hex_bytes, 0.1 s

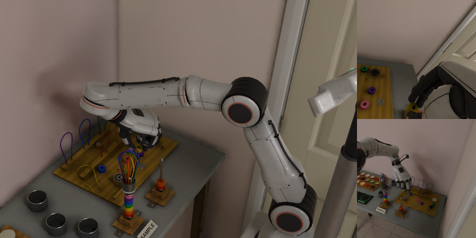R -53 1218 1368, -2 100 9, 91 -2 42, 17, tips 21 48 176, 34 87 178, 9 87 178, -14 60 80, -31 59 72. Base. Camera 1395, 4 63 78, 100 -6 0

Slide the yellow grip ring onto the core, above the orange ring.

76385D7A47EE7F78EAFBA800800800800800800800800800800800800800800800800800800
